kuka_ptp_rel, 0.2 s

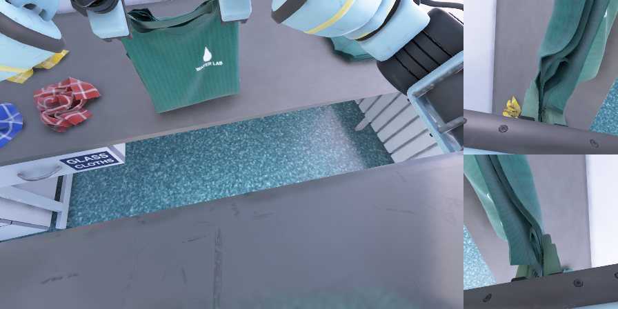R joints 104 22 -63 97 43 -95 -30, 634 -91 1053, 65 1 -76, 76 1 65, 9. L joints 106 26 -67 98 45 -93 -28, 636 111 1050, 66 0 -75, -75 0 -66, 8. Torso joints 414. Base. Head -12 63. Camera 172 -13 1300, 44 -9 -89, -20 -98 0

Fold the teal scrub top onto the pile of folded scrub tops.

R: PTP_REL {A1 -2.86, A2 -0.55, A3 0.70, A4 -0.99, A5 -1.30, A6 0.41, A7 -1.05}
R: GRIP(6.1)
L: PTP_REL {A1 -3.08, A2 -0.66, A3 1.04, A4 -1.08, A5 -1.28, A6 0.08, A7 -1.24}
L: GRIP(5.7)
SET_torso({t1 18.7})
